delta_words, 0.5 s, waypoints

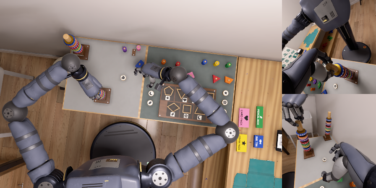R 6 1204 154, -36 87 -35, -69 0 72, 45, tips 14 5 121, 15 89 123, 7 43 74, -10 40 66, -21 39 59. L -223 1154 95, 1 100 0, -57 1 82, 20, tips 15 -29 124, 24 -63 126, 5 -63 125, -10 -42 56, -22 -41 51. Base. Camera 1458, 0 100 7, 100 0 0

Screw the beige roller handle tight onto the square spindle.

R right 0t500500500m500500500r500500500l500500500 L up 1 cw 11 tipleft 1 close 15t501477492i498513496m500510496r500500500l501501501 B500500500
